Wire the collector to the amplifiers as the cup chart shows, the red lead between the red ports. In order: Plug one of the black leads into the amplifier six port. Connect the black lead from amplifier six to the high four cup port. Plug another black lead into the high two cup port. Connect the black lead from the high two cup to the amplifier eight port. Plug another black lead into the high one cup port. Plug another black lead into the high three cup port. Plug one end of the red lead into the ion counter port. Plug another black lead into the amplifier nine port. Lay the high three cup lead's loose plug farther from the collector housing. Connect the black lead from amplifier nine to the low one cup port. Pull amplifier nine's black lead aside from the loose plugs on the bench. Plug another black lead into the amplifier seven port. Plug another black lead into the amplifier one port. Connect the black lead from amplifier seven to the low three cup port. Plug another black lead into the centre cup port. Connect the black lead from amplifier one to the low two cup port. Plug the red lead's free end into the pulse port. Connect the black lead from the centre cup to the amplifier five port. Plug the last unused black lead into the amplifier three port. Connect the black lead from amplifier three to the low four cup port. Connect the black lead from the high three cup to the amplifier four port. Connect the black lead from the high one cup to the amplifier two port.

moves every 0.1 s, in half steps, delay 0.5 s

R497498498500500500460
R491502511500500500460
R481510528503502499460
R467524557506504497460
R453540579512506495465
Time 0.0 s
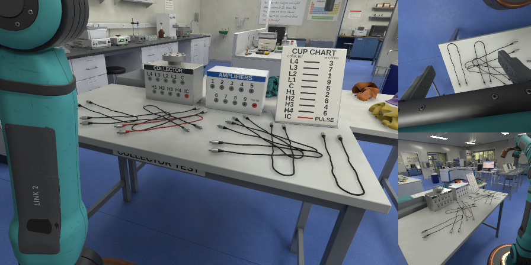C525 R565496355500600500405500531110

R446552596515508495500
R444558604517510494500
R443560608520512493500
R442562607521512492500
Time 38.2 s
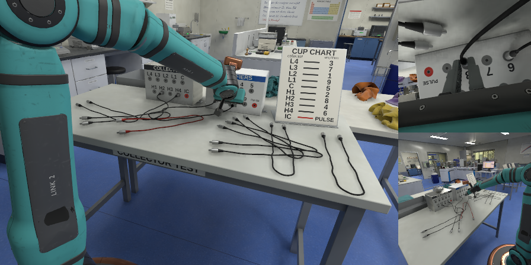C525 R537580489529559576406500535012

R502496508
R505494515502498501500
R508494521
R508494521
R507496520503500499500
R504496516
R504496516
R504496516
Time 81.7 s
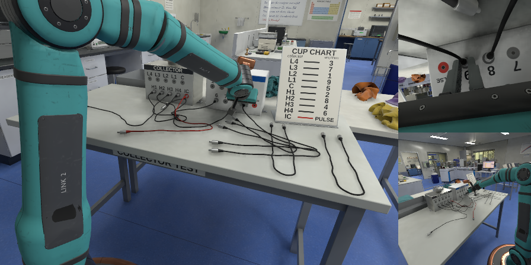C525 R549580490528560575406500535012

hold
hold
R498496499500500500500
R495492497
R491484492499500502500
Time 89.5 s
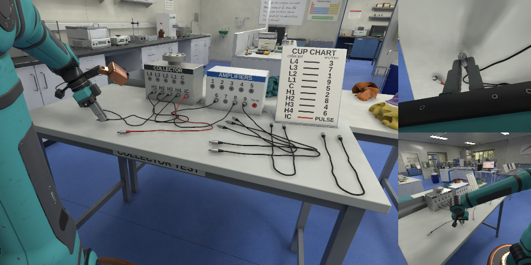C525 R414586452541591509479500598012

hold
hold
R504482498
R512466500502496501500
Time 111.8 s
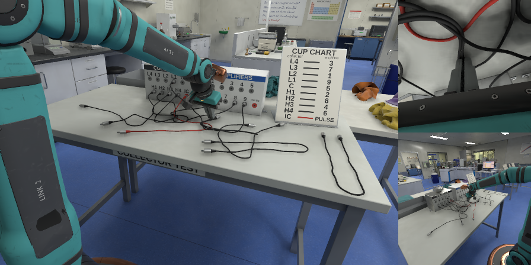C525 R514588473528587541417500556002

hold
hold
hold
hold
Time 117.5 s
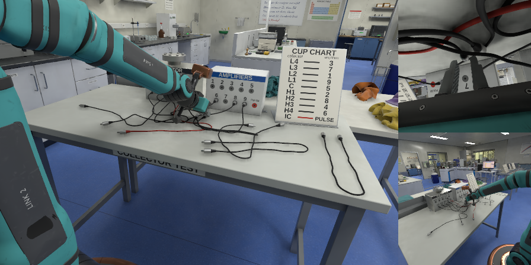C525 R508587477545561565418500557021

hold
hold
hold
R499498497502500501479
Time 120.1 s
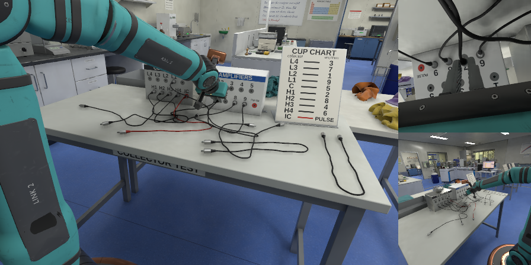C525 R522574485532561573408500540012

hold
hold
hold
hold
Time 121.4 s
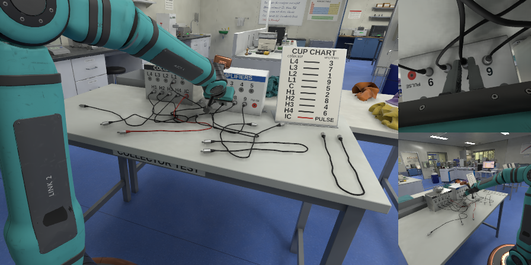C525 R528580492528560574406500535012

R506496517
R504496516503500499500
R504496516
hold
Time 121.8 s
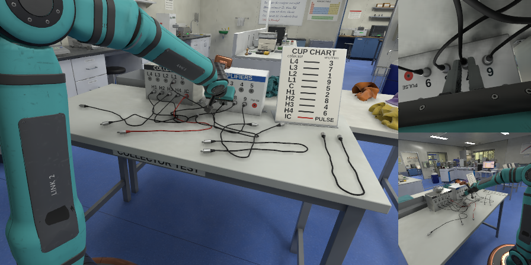C525 R528580495528561575406500534012

hold
R499496502
R498498499500500500500
R498498496
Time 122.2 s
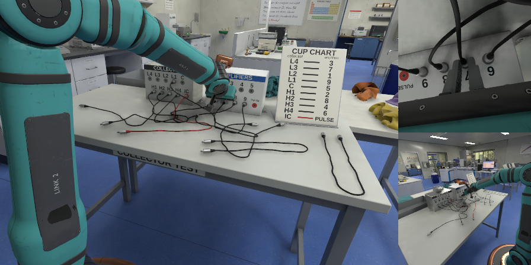C525 R529580497527561575406500534012

hold
hold
R498498499500500500510
hold
hold
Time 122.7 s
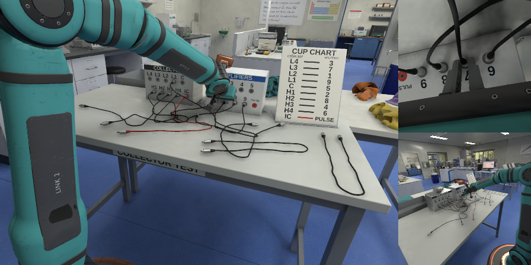C525 R530580498527560575406500535012

hold
R498494496
R498484487
R501472475500504500500
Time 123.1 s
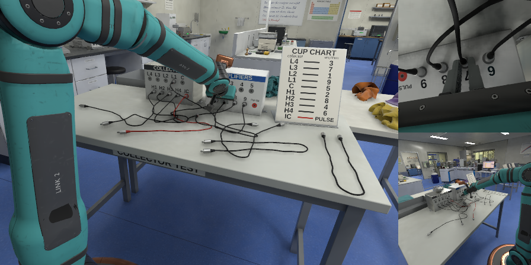C525 R530580498527560575406500535018

R514454453500512500500
R531446432500522500504
R556446417500532500500
R576454410498540499500
R591470412498544499500
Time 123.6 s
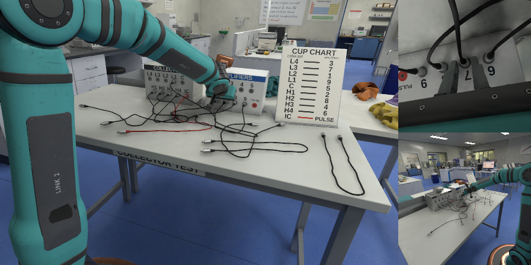C525 R530580498527560575406500535022

R602484414498546499500
R607498417501546498500
R610510419501546498500
R610522423502546497500
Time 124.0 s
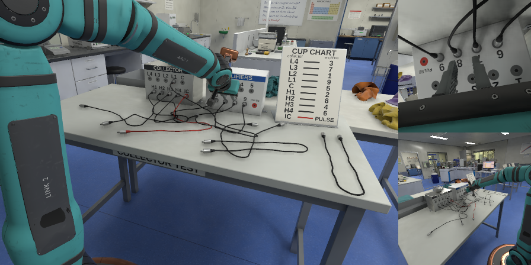C525 R534572488535560571410499545026

R606530430500542496500
R591538444500536496500
R569540462500526496500
R544538480499518497500
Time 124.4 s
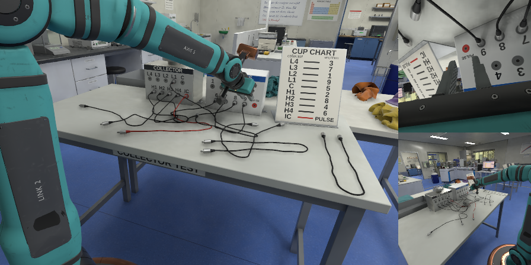C525 R551568473552561560425499566026

R524528491
R509518496
hold
hold
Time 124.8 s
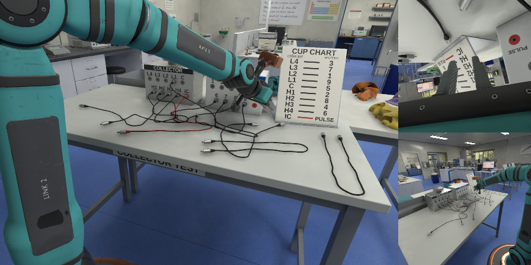C525 R569573461566560546444499583026

hold
R511508509501502498500
R523522516502504497500
R531534518
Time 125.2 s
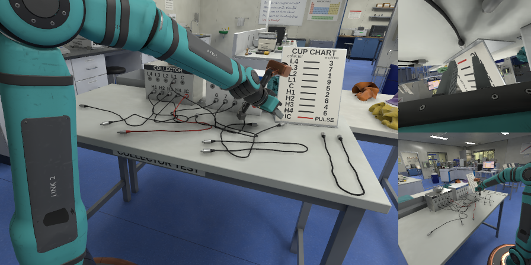C525 R575579458570559540450500587026

R528538516
R518532508
R509528505
R503518502
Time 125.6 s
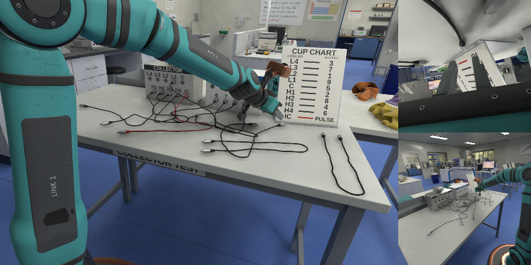C525 R576580458570559540450500587026

R500510500
hold
hold
hold
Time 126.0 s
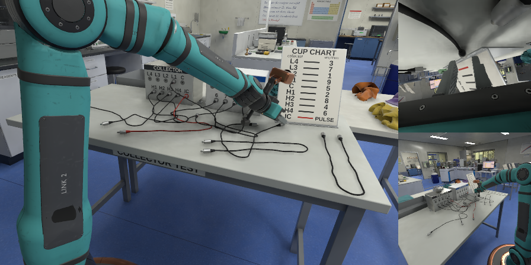C525 R581586461571558539452500588026

R498496499500500500473
hold
hold
hold
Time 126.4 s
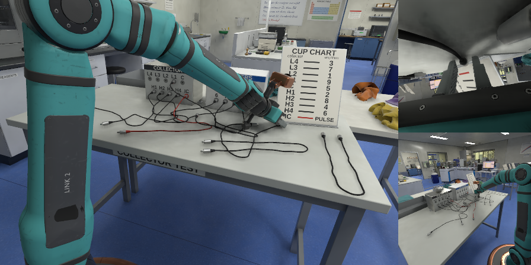C525 R581589462571558539452500588026

hold
hold
R493476500
R486454504500498500500
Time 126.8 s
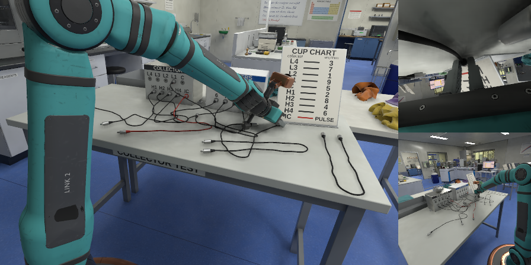C525 R582589462571558539452500588012

R467430513500490500500
R443420522500482500500
R414424535500474500500
R392434546502468501500
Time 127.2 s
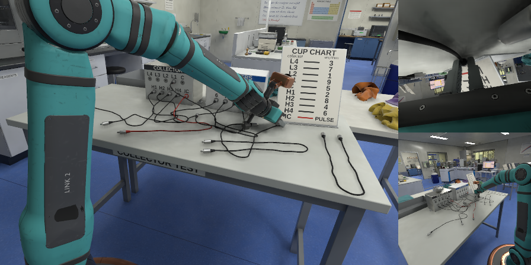C525 R582589462571558539452500588012

R378450554502462501500
R370460556502460501500
R366468558500458500500
R364470557500458500500
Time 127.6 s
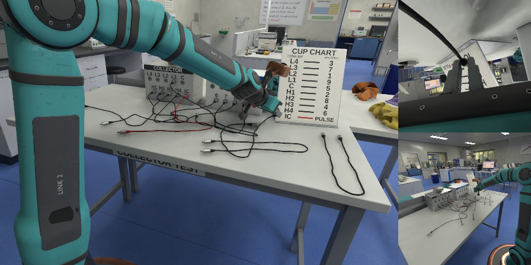C525 R573577465568558545445500583012

R363474559502458501500
R365476560502458501500
R367478564502460501500
R371480566502464501500
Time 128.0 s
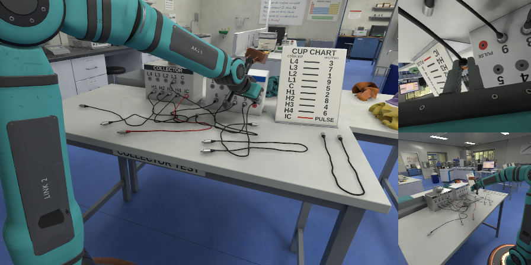C525 R555570473558558557430500571012

R390488565502470501500
R413494560501476503500
R448500546
R476504530499492502500
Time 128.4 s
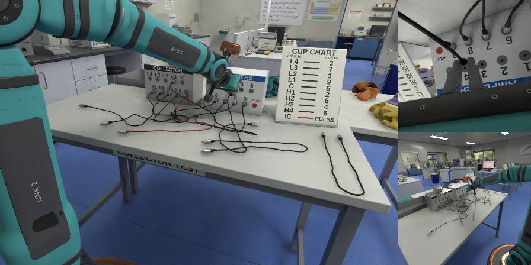C525 R532566484543558570415501552012

R492504514
hold
hold
hold
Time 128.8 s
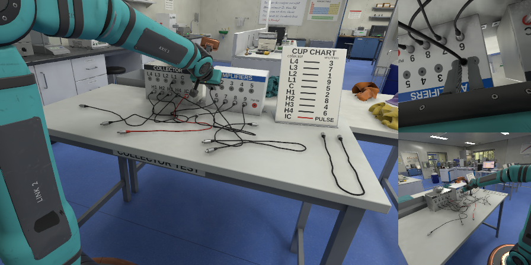C525 R514564495530558576407500537012

hold
hold
hold
hold
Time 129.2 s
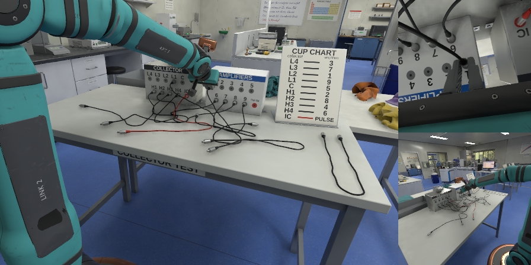C525 R513565498528558576406500535012

hold
hold
hold
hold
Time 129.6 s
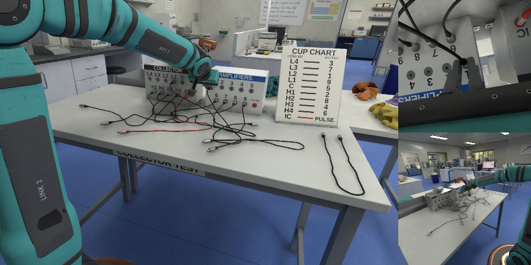C525 R513565498528558576406500535012

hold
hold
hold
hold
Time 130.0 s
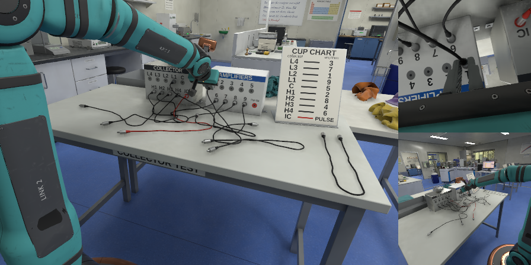C525 R513565498528558576406500535012

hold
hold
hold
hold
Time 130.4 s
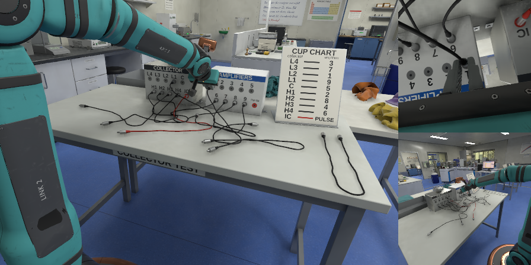C525 R513565498528558576406500535012

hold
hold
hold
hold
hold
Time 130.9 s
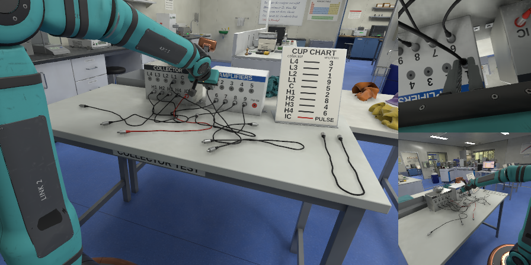C525 R513565498528558576406500535012

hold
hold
R503498506
R506498513
R508498521501500498500
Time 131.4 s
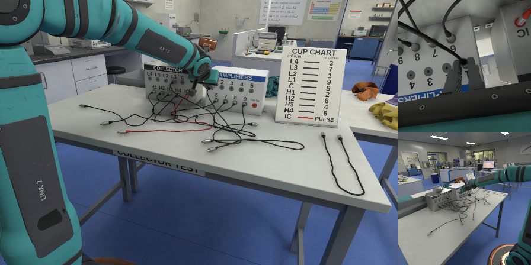C525 R513565498528558576406500535012

R507498523
R507496520
R506496517
R506496517503500499500
R504496516
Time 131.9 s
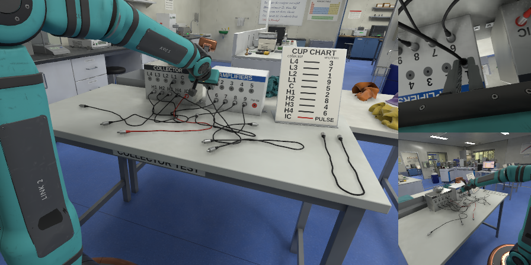C525 R513565499528558576406500535012

hold
hold
R501496503501500498500
R499498497500500500500
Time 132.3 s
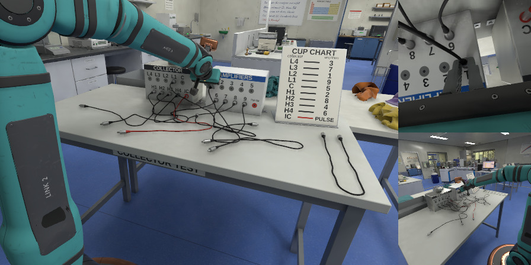C525 R514565502528558576406500535012

hold
hold
hold
R499498497500500500511
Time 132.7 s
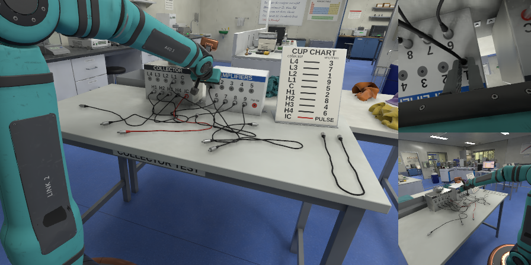C525 R515565503528558576406500535012

hold
hold
hold
R495488492
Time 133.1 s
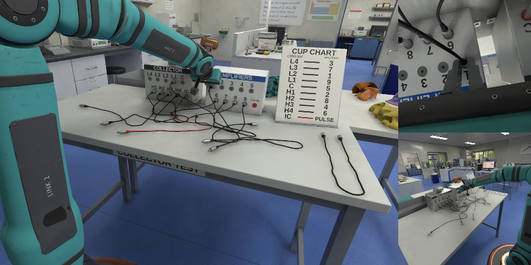C525 R515565503528558576406500535012

R491474481
R483456462501496498500
R474444438501492498500
R465450421500488500504
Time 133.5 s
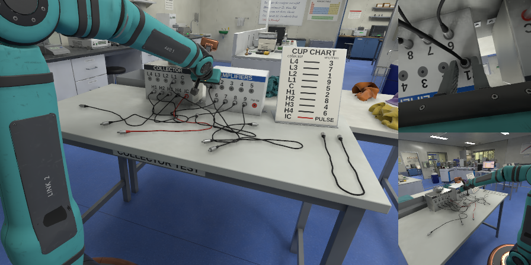C525 R515565503528558576406500535023

R457466412500486500500
R455494411499486502500
R454522413499486502500
R457550419497484501500
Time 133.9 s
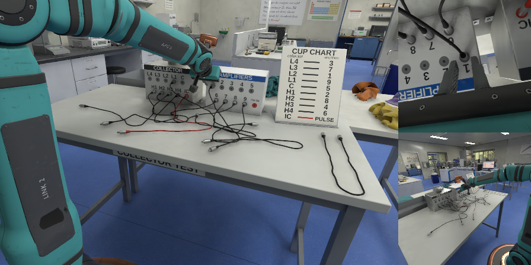C525 R513561499528558577406500534023

R461576428498484499500
R470588445500486500500
R477588464500488500500
R485576482499490502500
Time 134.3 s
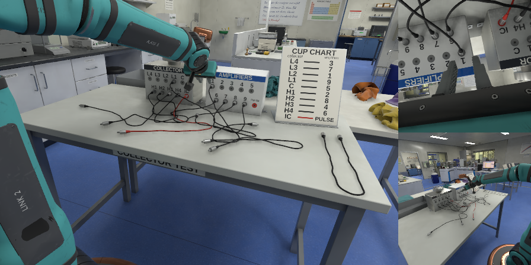C525 R506556485521558579403500526027

R491560495
R496540502
hold
hold
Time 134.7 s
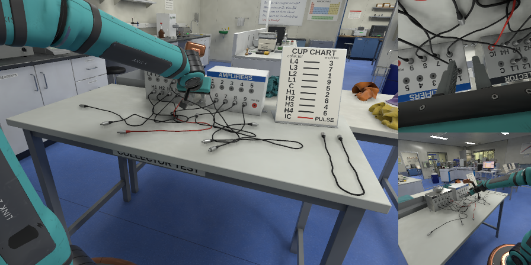C525 R500569473514558580402501517027

hold
hold
R502508513498498499500
R503520527498496499500
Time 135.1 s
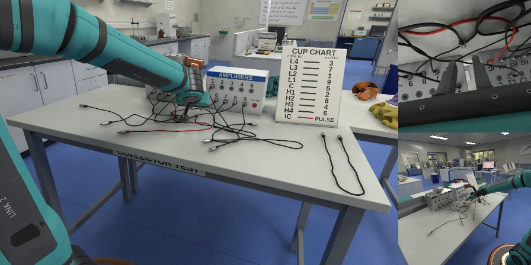C525 R498579472511558581401500514027

R505532535
R504534533
R502530520
R500526512
R500516504
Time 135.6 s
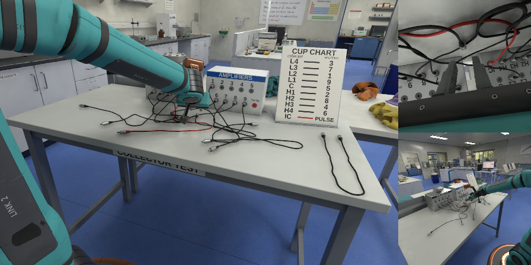C525 R499580473511559580401500513027

R499510502
hold
hold
hold
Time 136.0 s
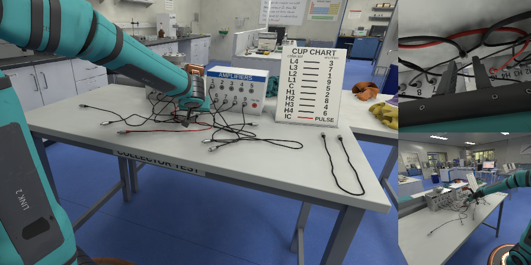C525 R499586479510559580401500512027

R499498497500500500473
hold
hold
hold
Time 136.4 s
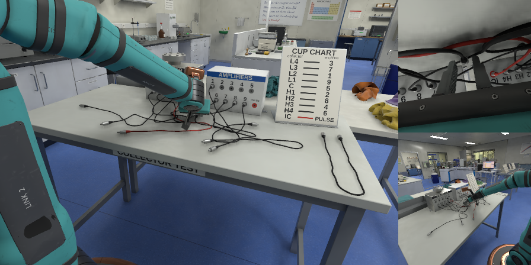C525 R499588479510559580401500512027

hold
hold
R497480482
R493458464
R490424450500504500500
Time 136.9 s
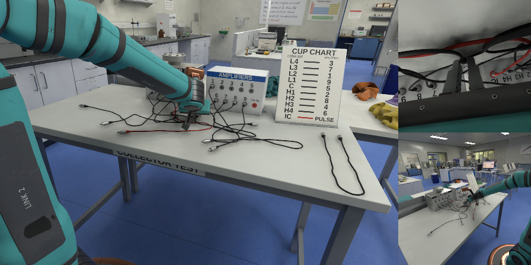C525 R500589479510559580401500512012

R487398451500506500500
R476388470500506500500
R463390492500506500500
R439406520500506500500
R420422541502508501500
R403444559503508499500
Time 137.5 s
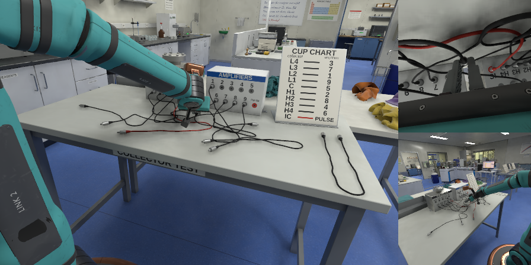C525 R499583475510559580401500512012

R394462570503508499500
R390476577503508499500
R388486580503508502500
R389494586503508502500
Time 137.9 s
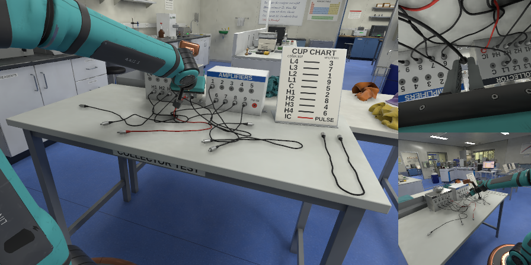C525 R493564472513559579401500516012

R394500589504508500500
R402508596504508500500
R412516602504506500500
R435524603504506500500
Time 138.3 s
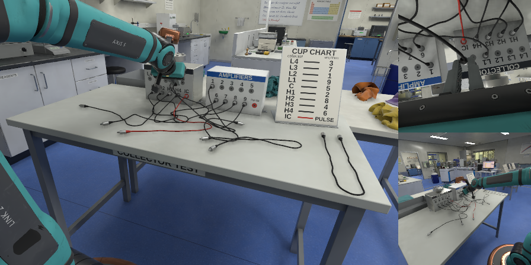C525 R476557484518559579402501522012

R458530596
R482528578502504501500
R495522555
R503512530
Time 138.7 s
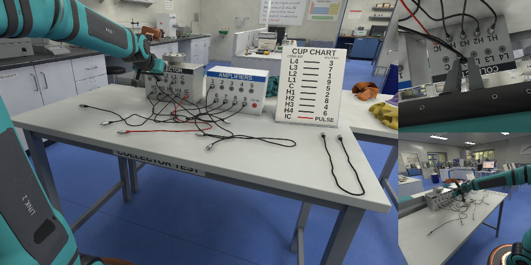C525 R458557499522558579404501527012

hold
hold
hold
hold
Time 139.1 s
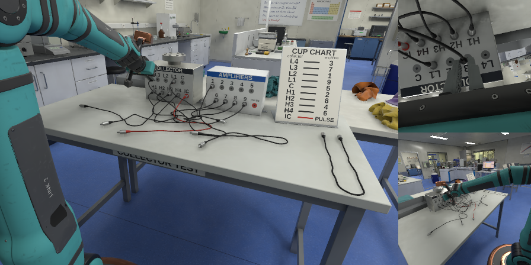C525 R449562517525557579405500530012

hold
hold
hold
R501498498
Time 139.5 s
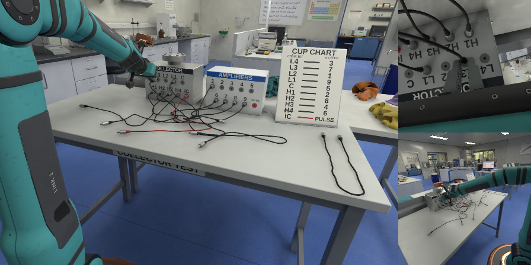C525 R449564521525557579405500530012

hold
hold
R501496498
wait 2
R502498504
R506498510
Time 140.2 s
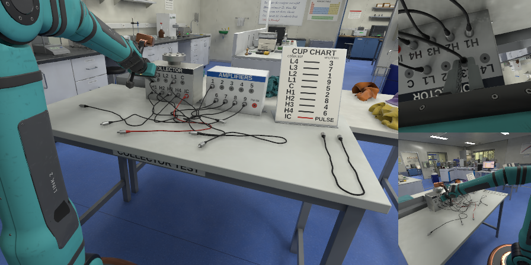C525 R450564521525556579405500530012

R509498517500502500500
R509498519
R508498521501502498500
R508498518
R507496516
R507496516
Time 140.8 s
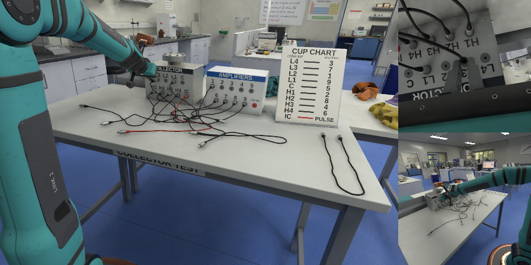C525 R450564521525557579405500530012

hold
hold
R501498505
R500500500502498501500
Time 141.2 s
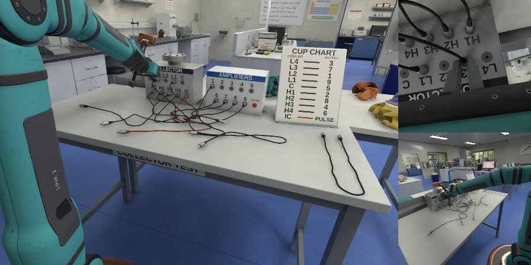C525 R451564525526557578405500531012

hold
hold
R500498500
hold
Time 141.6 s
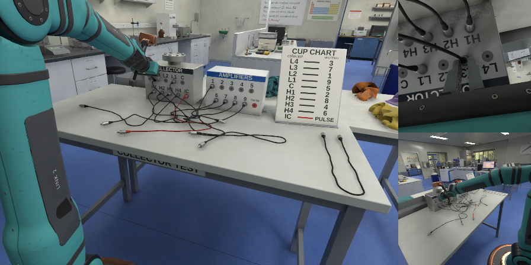C525 R452564526526557578405500531012

R500498500
hold
R500498500503504499500
R500496500506508497510
